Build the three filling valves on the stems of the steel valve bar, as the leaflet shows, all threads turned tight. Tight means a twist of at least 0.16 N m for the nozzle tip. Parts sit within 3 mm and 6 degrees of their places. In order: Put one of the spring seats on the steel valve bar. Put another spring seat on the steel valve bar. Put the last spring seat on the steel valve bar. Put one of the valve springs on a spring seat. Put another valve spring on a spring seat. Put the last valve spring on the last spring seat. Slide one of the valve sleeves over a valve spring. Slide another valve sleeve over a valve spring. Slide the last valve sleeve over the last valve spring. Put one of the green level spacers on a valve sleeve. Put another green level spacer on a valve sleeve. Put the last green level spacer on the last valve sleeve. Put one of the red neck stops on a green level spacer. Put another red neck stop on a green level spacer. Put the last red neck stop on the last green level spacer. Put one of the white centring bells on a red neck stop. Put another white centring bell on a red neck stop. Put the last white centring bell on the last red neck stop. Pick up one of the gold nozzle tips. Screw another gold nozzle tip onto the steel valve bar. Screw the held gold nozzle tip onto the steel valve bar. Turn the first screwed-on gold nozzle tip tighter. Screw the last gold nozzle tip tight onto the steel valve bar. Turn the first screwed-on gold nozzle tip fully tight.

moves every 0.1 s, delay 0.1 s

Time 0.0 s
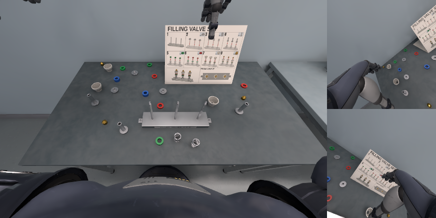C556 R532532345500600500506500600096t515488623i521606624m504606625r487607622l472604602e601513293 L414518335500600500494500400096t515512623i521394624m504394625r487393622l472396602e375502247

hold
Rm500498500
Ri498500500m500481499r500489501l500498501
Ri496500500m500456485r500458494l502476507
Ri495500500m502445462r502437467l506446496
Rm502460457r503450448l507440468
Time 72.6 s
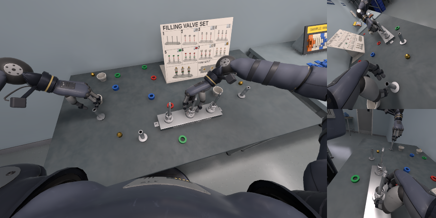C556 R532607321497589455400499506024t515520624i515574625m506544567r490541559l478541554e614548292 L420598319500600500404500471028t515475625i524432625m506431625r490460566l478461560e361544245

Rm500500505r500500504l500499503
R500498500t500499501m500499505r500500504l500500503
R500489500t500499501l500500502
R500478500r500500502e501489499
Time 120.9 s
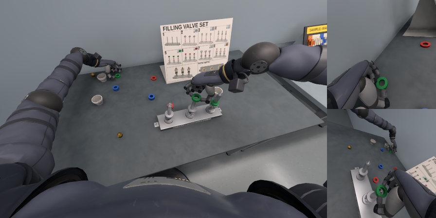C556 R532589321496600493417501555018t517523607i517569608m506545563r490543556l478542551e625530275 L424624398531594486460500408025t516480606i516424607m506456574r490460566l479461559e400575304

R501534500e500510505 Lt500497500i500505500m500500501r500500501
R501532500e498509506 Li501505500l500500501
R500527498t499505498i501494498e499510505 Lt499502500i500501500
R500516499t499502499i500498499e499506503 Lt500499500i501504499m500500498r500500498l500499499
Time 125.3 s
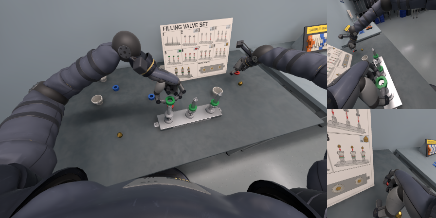C556 R608611397476595519562500579029t516516607i516578608m506544574r490540566l478539560e615542291 L506582313510594467404500471019t517477607i517432608m506455563r490457556l478458551e406569310

R535511522502517501500
R527510520502514501500
R518507516501510500500
R509504509501506500500
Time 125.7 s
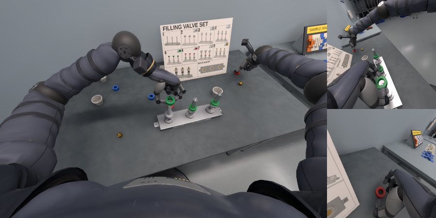C556 R623616407479594526579500561029t516516607i516578608m506544574r490540566l478539560e604552301 L506582313510594467404500471019t517477607i517432608m506455563r490457556l478458551e406569310

hold
hold
hold
L500506501
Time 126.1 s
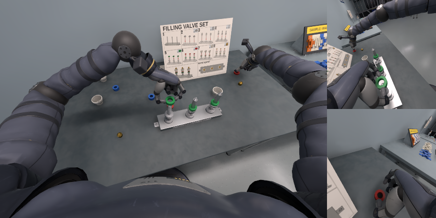C556 R623616408480594528580500560029t516516607i516578608m506544574r490540566l478539560e602553302 L506582313510594467404500471019t517477607i517432608m506455563r490457556l478458551e406570310

L500513502
L500517501
L500519500
L500527499
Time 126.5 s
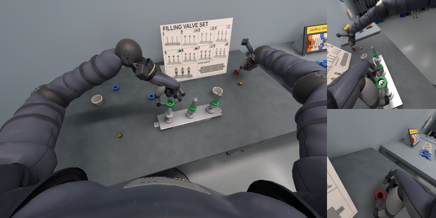C556 R623616408480594528580500560029t516516607i516578608m506544574r490540566l478539560e602553302 L506589313510594467404500471019t517477607i517432608m506455563r490457556l478458551e405573308

L500534499
L500533500
L500526500t501495498i501506497
L500515500t500498499i500502499
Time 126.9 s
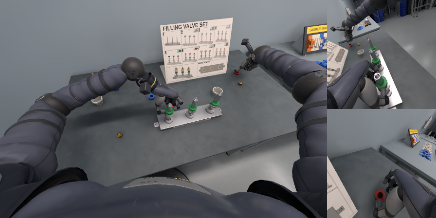C556 R623616408480594528580500560029t516516607i516578608m506544574r490540566l478539560e602553302 L506601313510594467404500471019t517477607i517432608m506455563r490457556l478458551e404579305

Lt500501500i500499500
Lt499503500i500498500
Lt499504500i500497500
Lt498505500i500496500
